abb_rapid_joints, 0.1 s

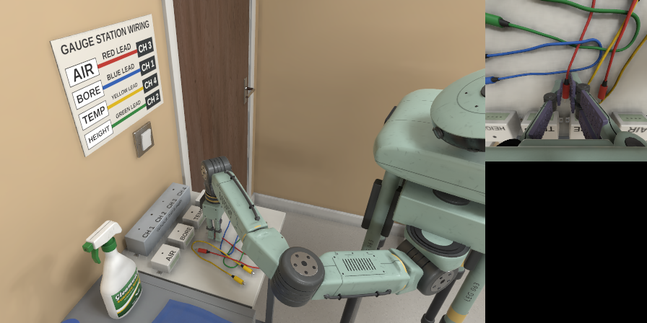R joints 35 102 82 84 -100 -98 -44, 350 -561 25, 1 -4 -100, 97 25 0, 12. Torso joints 608. Base. Camera 933 -78 780, -70 -46 -54, -55 83 0
MoveAbsJ [34.5,101.9,81.7,83.8,-99.7,-97.7,-44.4], vmax, fine, tool0;
g_MoveTo 11.7;
Set_torso [607.8];
Set_base [0.0,0.0,0.0];

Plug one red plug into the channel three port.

MoveAbsJ [32.1,103.7,78.8,87.9,-97.9,-96.1,-44.3], vmax, fine, tool0;
g_MoveTo 0.0;
Set_base [-0.1,0.0,0.0];
